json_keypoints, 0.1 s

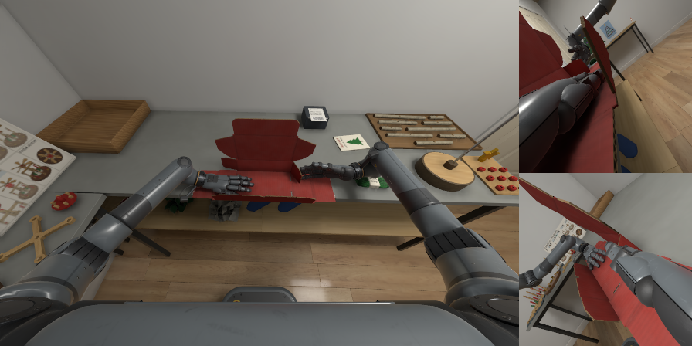R 475 -222 856, -74 67 -10, 67 71 -23, 29, tips 58 103 74, 33 142 97, 6 155 99, -22 144 97. L 512 118 730, 2 -41 -91, -2 91 -41, 28, tips 58 -103 74, 33 -143 96, 6 -153 101, -22 -144 97. Base. Head 0 52. Camera 123 -1 1370, 62 0 -78, 0 -100 0
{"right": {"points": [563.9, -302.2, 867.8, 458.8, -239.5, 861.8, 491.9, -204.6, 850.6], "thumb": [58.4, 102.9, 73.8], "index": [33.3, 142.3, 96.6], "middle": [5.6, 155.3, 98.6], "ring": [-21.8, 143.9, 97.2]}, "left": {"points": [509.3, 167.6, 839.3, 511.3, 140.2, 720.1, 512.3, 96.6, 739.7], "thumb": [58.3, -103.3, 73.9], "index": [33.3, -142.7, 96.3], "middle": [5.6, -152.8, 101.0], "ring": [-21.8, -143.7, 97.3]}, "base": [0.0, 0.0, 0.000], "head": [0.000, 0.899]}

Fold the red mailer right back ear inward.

{"right": {"points": [561.5, -265.6, 872.4, 454.7, -208.6, 854.3, 486.2, -172.8, 845.8], "thumb": [58.9, 103.4, 74.0], "index": [32.7, 141.5, 96.9], "middle": [5.6, 152.8, 101.6], "ring": [-21.8, 143.8, 97.4]}, "left": {"points": [509.5, 164.0, 829.2, 509.5, 137.8, 711.0, 510.4, 106.9, 722.5], "thumb": [58.2, -103.2, 73.9], "index": [32.4, -134.5, 104.6], "middle": [5.6, -141.8, 112.0], "ring": [-20.9, -138.3, 103.6]}, "head": [-0.001, 0.897]}
